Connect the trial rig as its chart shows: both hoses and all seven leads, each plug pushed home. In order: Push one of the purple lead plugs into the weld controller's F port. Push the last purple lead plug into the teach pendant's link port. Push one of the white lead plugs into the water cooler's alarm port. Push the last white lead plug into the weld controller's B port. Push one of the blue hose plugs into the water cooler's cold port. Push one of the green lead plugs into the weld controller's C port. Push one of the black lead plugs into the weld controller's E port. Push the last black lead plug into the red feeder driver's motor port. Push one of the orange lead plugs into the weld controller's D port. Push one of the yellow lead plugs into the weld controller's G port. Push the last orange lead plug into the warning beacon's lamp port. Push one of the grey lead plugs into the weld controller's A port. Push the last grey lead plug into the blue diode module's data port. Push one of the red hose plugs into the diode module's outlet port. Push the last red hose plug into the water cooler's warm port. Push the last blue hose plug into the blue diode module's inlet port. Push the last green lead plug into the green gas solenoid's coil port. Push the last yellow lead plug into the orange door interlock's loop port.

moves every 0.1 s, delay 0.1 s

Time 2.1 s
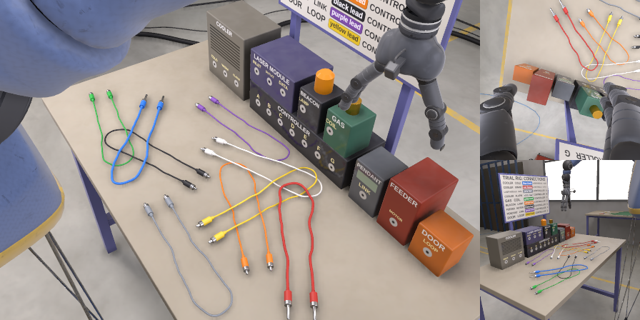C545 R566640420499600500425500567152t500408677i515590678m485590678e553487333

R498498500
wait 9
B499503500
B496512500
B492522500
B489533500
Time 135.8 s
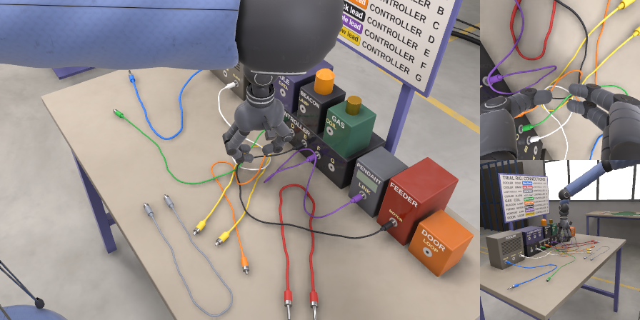C545 R504699454497600508407500463025t500476659i515523660m485523660e503555354

R487499472500462500500e499499480
R487498473500461500500e498505479
R487499473499461500500e498508481
R486500472499461500500e498500485
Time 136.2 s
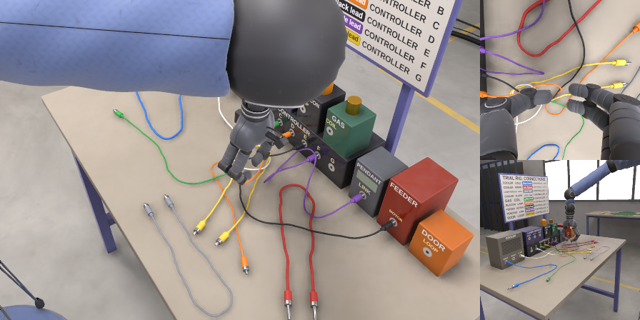C545 R499699441493600505444500417025t500476659i515523660m485523660e502556344

R487498473500461500500e498499484
R487498472500461500500e497507480
R486499470499461500500
R486500469499462500500
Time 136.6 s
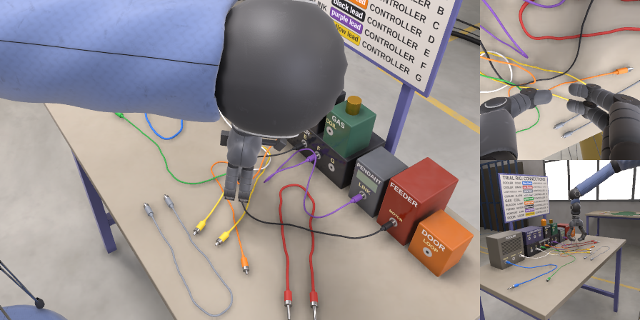C545 R494699428492600500502500400025t500476659i515523660m485523660e501556335

R485502469499462501500e495507481
R485506469499464501500e495510480
R487511473499468500500e496509486
R490516480500473500500e498508494
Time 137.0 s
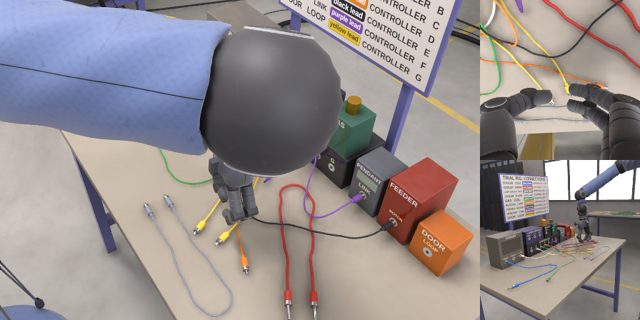C545 R488702415493600495554500416025t500476659i515523660m485523660e499559327

R493519488500480500500e500506501
R497518495500487500500
R498513499500494500500
R498509499
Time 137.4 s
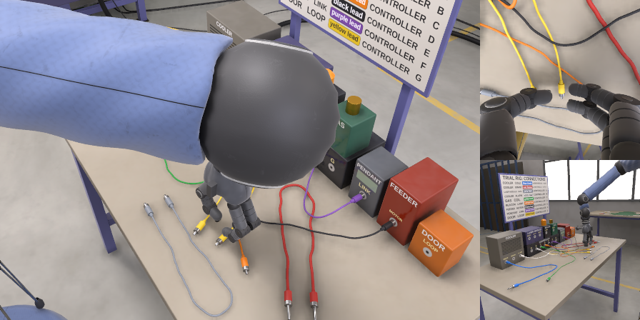C545 R486711411493600493572500430025t500476659i515523660m485523660e499562329

hold
R499499500
hold
hold
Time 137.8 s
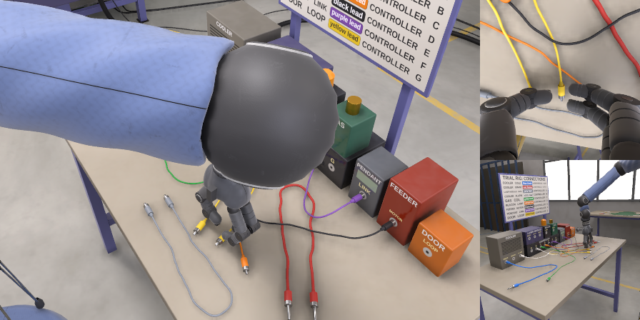C545 R486712411493600494571500430025t500476659i515523660m485523660e499562329

hold
hold
R499498500
hold
R499498500
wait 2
R499500500500499500500t500501500
R499502500500498500500t500504498i500497499m500497499
R499503500500496499500t500504500i500497500m500497500
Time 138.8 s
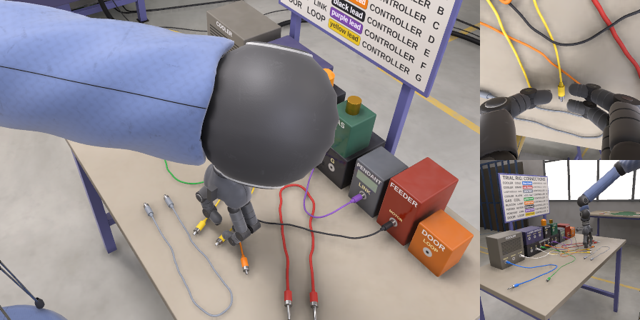C545 R487712411493600494572500431024t500476659i515523660m485523660e499562329

R499503500500496499500t500503499i500498499m500498499
R499503500500496500500t500506497i500495498m500495498e499509500
R499503500500496500500t500499500i500499500m500499500e499510499
R498504500500496499500t500503499i500496499m500496499e499510498
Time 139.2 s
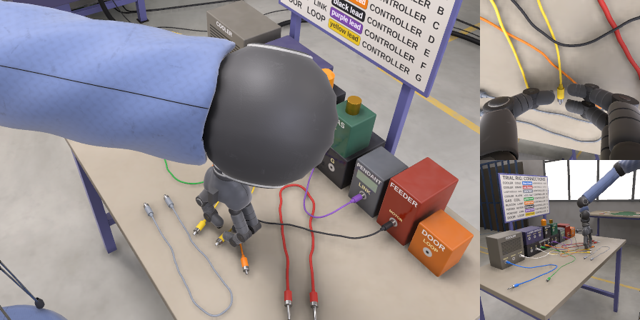C545 R487714411494600493576500435014t500482656i515519659m485518659e499565330

R499503501t500498502i500500501m500500501e500506501
R499503499500499500500t500503499i500497499m500497499
R499504500t500498501i500501501m500501501
R499504500t500499501i500501501
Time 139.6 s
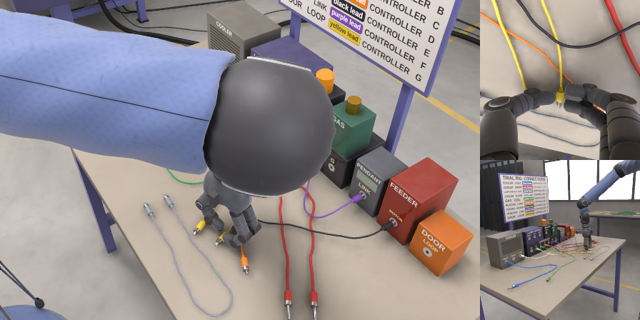C545 R487717411495600493578500438012t500482657i515517659m485517659e499566330

R499504500
R499502500
hold
hold
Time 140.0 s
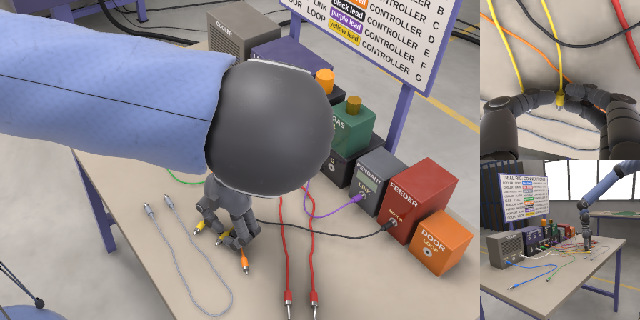C545 R487719411495600493578500438015t500481658i515518660m485518660e499567331

Rt500504500i500496500m500496500
Rt500505500
Ri500495500m500495500
Rt500503500i500495500m500495500
Rt500498500i500495500m500501500
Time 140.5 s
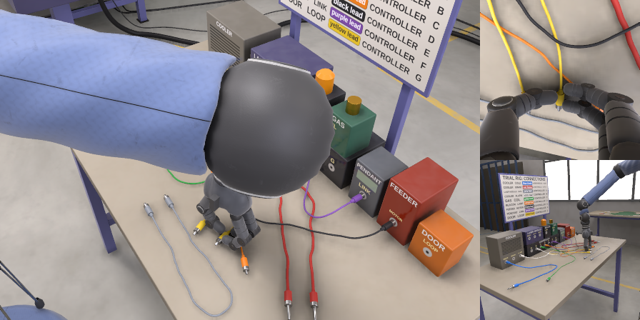C545 R487719411495600493578500438006t500485658i515513660m485514660e499567331

Ri500495500
Ri500495500
Rt500505498i500498498m500495498
Rt500510496i500496497m500491497
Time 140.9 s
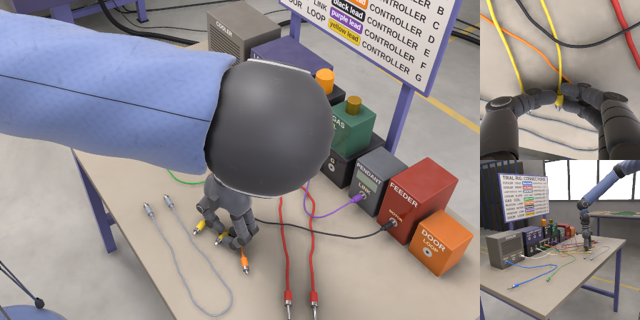C545 R487719411495600493578500438006t500483658i515508660m485515660e499567331

Rt500508497i500497497m500493498
Rt500509495i500494496m500492496
Rt500509495m500491496
Ri500493496
